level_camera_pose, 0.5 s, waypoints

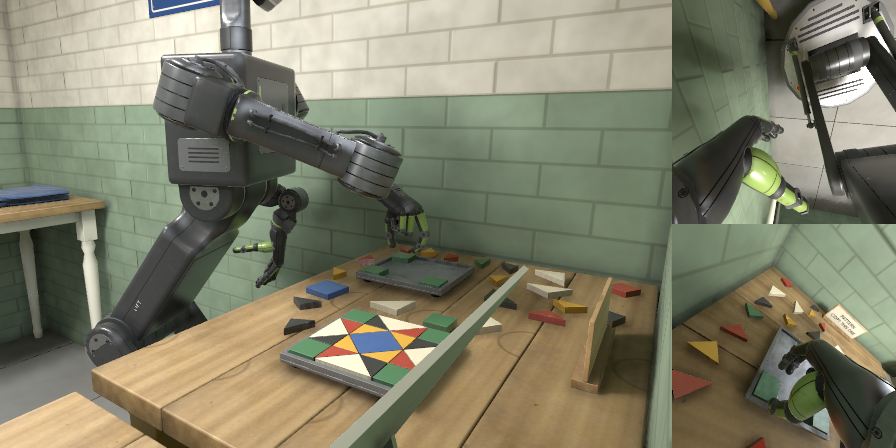R 153 262 1024, 0 100 -1, 80 -1 -60, 45, tips 15 17 124, 23 77 125, 6 77 125, -10 40 66, -22 39 60. L -233 380 1231, -89 46 1, -45 -87 -21, 96, tips 15 12 123, 21 -106 124, 4 -106 125, -13 -107 122, -28 -104 102. Base. Camera 1135, 0 21 98, 100 0 0
R538566506500600499580499440045t500500500i500500500m500500500r500500500l500500500 L442595558411546501455413479096t500500500i500500500m500500500r500500500l500500500 B500500500

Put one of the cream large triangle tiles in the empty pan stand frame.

R530566465500600500535500406045t500500499r500500499
